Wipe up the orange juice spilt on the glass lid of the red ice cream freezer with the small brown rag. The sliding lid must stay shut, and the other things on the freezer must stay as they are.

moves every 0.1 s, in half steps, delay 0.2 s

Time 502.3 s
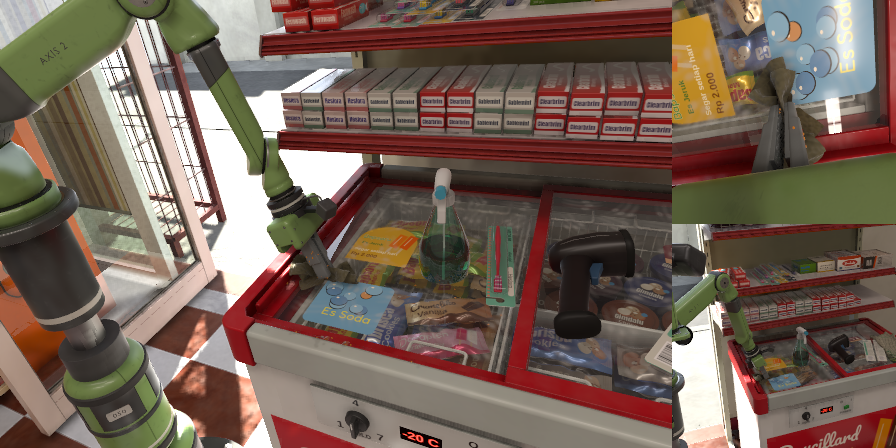C531 R487625411535592483463497407005

R573494514500496488500
R557496509499496490500
R534498505500498493500
hold
hold
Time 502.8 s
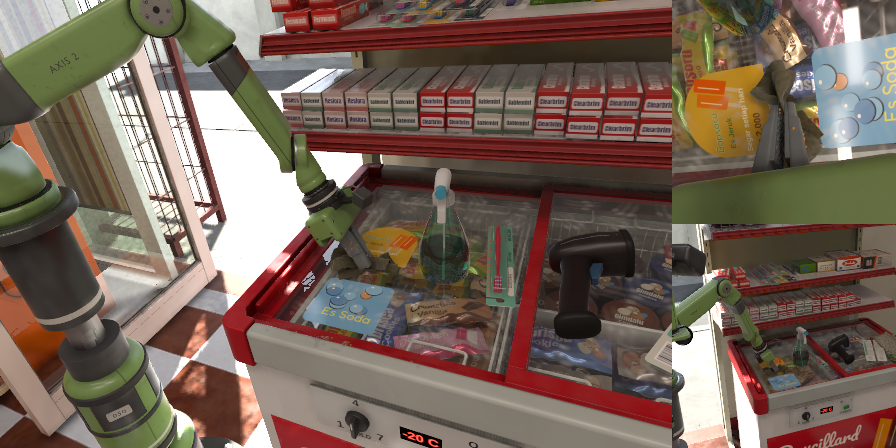C531 R503624414544588483466499406005

hold
R502496501500500500540
R502492501500500500540
R502488501500500500540
R498488499500500500540
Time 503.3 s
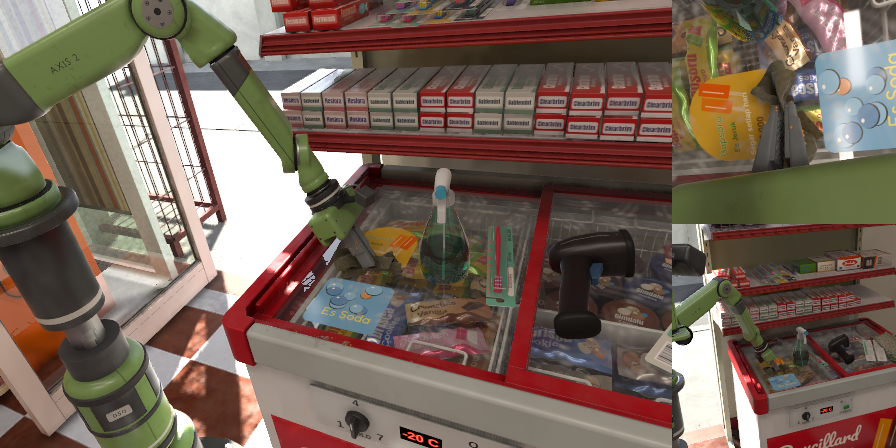C531 R503623414544588484465500406008

R495478501500500500536
R489464503500500500529
R482446508
R473434510500500500507
R462424515
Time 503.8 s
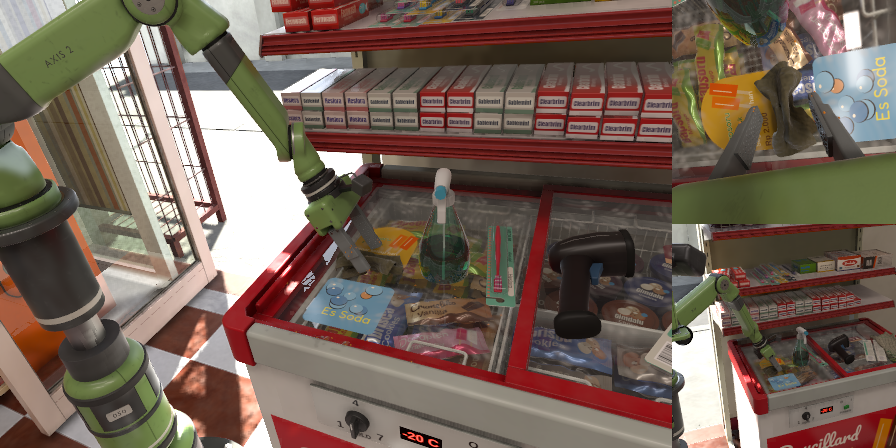C531 R501616414544588484465500406061

R454426515
R459438516
R469456510
R483478506
R493494500502500501503
